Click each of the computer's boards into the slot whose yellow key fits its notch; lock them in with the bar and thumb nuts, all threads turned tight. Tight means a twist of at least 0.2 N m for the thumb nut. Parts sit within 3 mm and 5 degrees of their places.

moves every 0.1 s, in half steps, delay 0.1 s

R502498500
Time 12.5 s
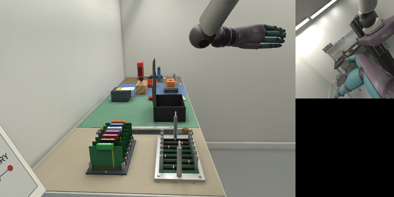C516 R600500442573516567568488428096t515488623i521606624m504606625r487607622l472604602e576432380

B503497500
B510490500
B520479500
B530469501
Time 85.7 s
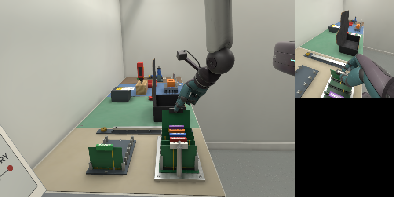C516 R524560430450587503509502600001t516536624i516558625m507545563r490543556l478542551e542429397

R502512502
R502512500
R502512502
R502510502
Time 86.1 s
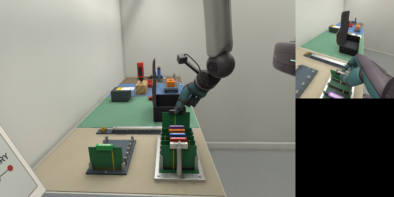C516 R524562430450587503509502600001t516536624i516558625m507545563r490543556l478542551e540432397

R502506502
hold
hold
R502500500
R502506502t501519493i503481492m500499501r500500501l500500501
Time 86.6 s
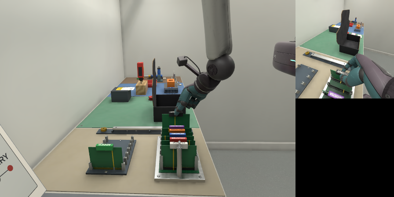C516 R524563430450587503509502600001t516536624i516558625m507545563r490543556l478542551e539433397

R502514502t503529487i505471486
R502522502t504531485i506469484
R502524502t504531485m500501499r500500499
R504524499
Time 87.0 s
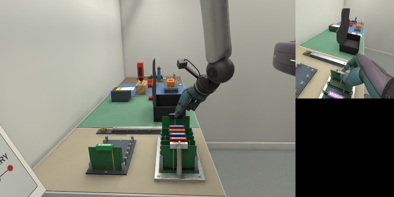C516 R524566430450587503509502600000t516537624i516557625m507545563r490543557l478542551e537437398

R502522502l501500499
R502522502
R502522502
R502524500500498500500
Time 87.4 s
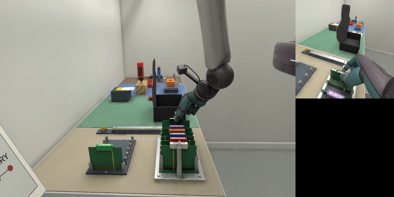C516 R524570430450586503509501600000t516537624i516557625m507545563r490543556l478542551e535441398

R502524500
R502528500
R502530502i506469483
R500530500
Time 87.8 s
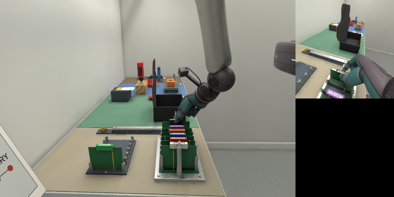C516 R525571430449586504508500600000t518536624i517556625m507545563r490543556l478542551e534443398

hold
hold
R500512500t501524490i504476489
R500498500t500508497i501492497
R500496500t500499500i500501500
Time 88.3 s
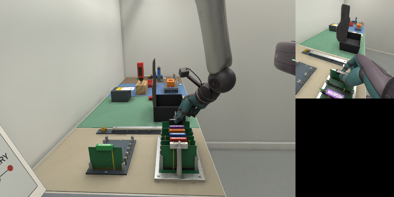C516 R525571430449586504508500600000t518536624i516557625m507545563r490543556l478542551e535442398

R500494500t500497500i500503500
R500484500t501497500i500503500
R498468500
R491444496
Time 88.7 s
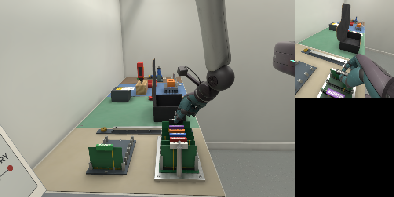C516 R525570430450587503508501600005t518533624i516560625m507545563r490543556l478542551e536439398

R476430484
R448442464t499500500i500502500m500500501r500500501l500500501
R423466444t498500500i499502500m500498504r500500503l500498504
R404486429m500497506r500499504l501497504
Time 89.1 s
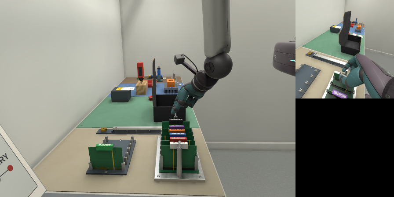C516 R517559425450587503508501600006t518532624i516561625m507545564r490543557l478541552e542428392

R397496425t498499500m500499504r500498506l500499504
R395500425502500500500t498499501m500500503r500499504l500500502
R397502425m500500502r499501503l500500502
R398502427m500500502r500500502l500500502
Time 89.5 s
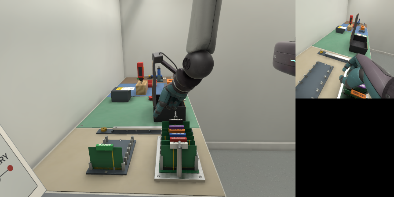C516 R501559413450587504508501600006t515531624i516562625m507543569r490541562l478540556e542430384

R398502427m500500502r500500502
R398500427m500500502l500500502
R398502429m500500502r500500502
R402510430500498502500m500500502r500499501l501500501
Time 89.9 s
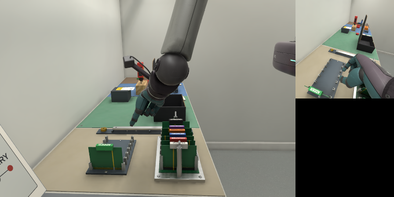C516 R480559399450587504508500600006t515531625i516562625m507543572r490541565l478540559e539435381

R412520436m499500502r500499501
R438532455l501499501
R467536476m500501502
R491528494m500501501
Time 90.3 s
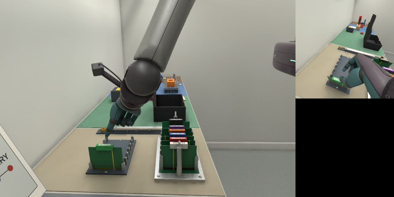C516 R468563390450587504508500600006t515531625i516562625m506543573r490540566l479539559e535445378

R500514500
hold
hold
hold
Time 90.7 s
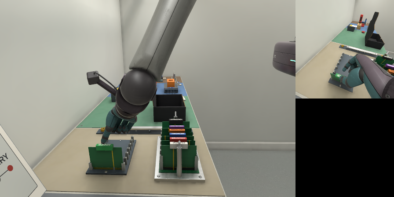C516 R468566390450586504507500600007t515531625i516562625m506544574r490540566l479539560e534447378

hold
R502498502
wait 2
R501510496
R500520492
R500530492
R501528496
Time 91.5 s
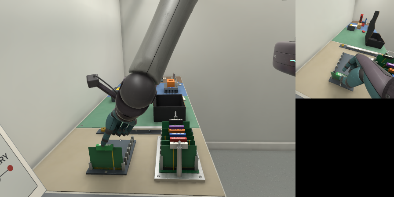C516 R467570388450586504507500600007t515531625i516562625m506544574r490540566l479539560e533450377

hold
R502508502
hold
Rt500506500i500496500
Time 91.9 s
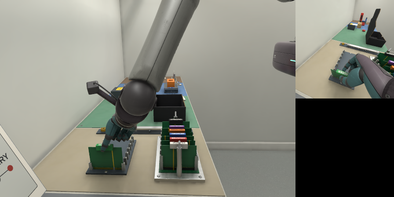C516 R467572388450586504507500600007t515531625i516562625m506544574r490540566l479539560e533452376

hold
Rt500506500i500496500
Rt500502499i500499499
Rt501506498i501495498m500500499r500500499l500500499
Rt501510497i502490497m500500497r500500497l500500498
R502496502t501512496i502488496l501500497
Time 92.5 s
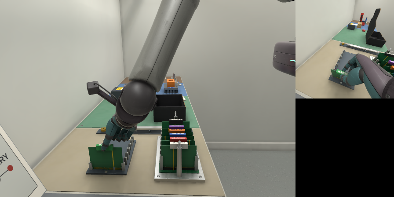C516 R467572388450586504507500600001t515536624i516559625m506544574r490540565l479539559e533452376

R502480502m500500497r500500497
R502462502m500500497r500500497l501501497
R502442502m500500497r500500497
R502428502m500500497r500500497l500500498
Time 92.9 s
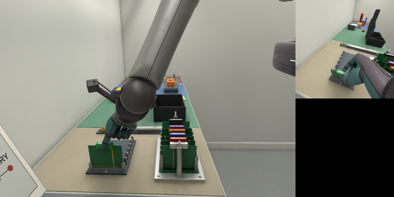C516 R467568388450586504507500600000t515537624i516559625m506544570r490540561l479539555e534448377

R502408502m500500497r500500497l500500498
R507394505498502498500
R535406524m500500497r500501498l500501498
R568432544
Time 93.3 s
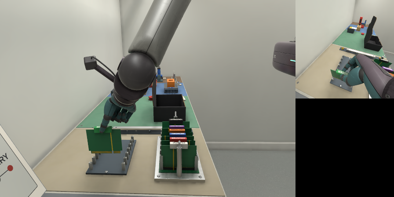C516 R468553388450587504508500600000t515537624i516559625m506544566r491540558l479540553e539435381

R597464558498502500500m500500497r499501498e544430514
R609484566
R613494567m500501498r499501499l500501499
R614498569500502500500
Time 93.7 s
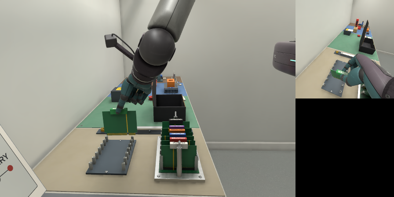C516 R483546398450587503509501600000t515537624i516559625m506544563r490541557l479540552e547423384

R614498569
R614500569r500502499
R614500569498502500500
R614500569
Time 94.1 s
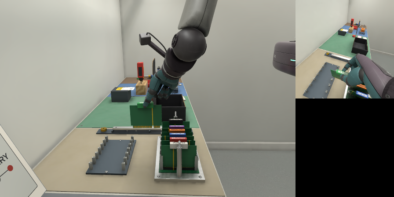C516 R502546409450586503509501600000t515537624i516559625m506545562r490543556l478541551e551418386

R607504566498504498500
R597512558
R570532543
R544552526
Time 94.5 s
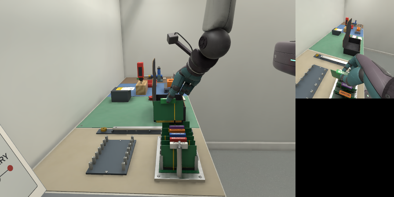C516 R520548420450587503511503599000t515537624i516559625m506545562r490543556l478541551e551417391

R521562512
R509556504
R502536502
hold
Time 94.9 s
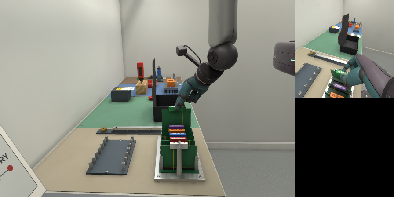C516 R524558422451587503511503599000t515537624i516559625m506545562r490543556l478541551e543427392

hold
hold
hold
hold
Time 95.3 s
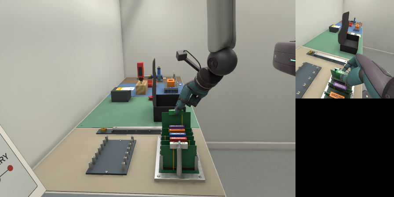C516 R524559422451587503511502599000t515537624i516559625m506545562r490543556l478541551e543428392

hold
R504502501498498502500
R504506501
R504510501496498503500
R502512502
R502512502
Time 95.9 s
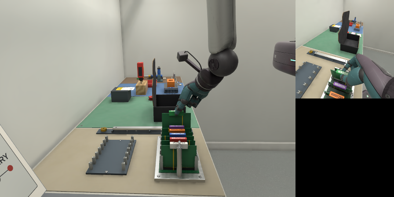C516 R524560422449586502510504599000t515537624i516559625m506545562r490543556l478541551e542429393

R502512502
R502512502
R502510502
R502508502
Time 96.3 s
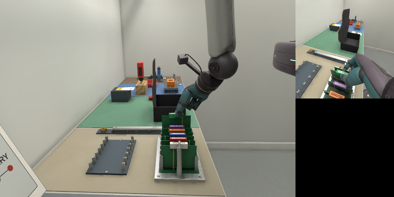C516 R524562422449586501510504599000t515537624i516559625m506545562r490543556l478541551e540432393

hold
hold
hold
R502512502t502515495i502486495m500500501r500500501
